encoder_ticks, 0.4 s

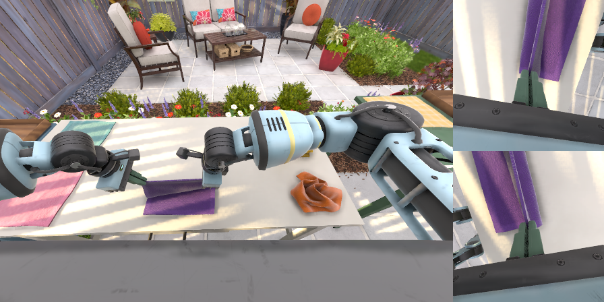R joints 104 12 -99 105 -109 68 5, 411 66 898, 14 25 -96, 99 3 16, 3. L joints 115 71 -114 126 -99 57 -35, 403 283 897, 15 -24 -96, -99 -2 -15, 3. Torso joints 453. Base. Head 0 52. Camera 161 0 1362, 62 0 -78, 0 -100 0
3236,2182,917,3248,804,2820,2099,3,3361,2859,756,3476,917,2696,1649,3,453,0,0,2048,2047,2634

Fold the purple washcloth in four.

3237,2179,945,3152,892,2819,1985,3,3365,2798,783,3380,1008,2731,1592,3,453,0,0,2048,2049,2634
